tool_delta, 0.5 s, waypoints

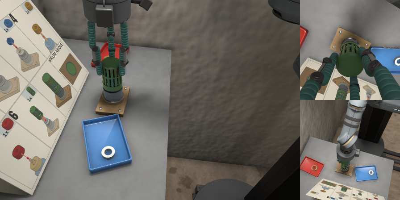R -79 353 480, 0 100 0, 89 0 -45, 51. Base. Camera 485, 5 70 71, 100 -7 0

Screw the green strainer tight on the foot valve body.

R500500501500500626489 B500500500
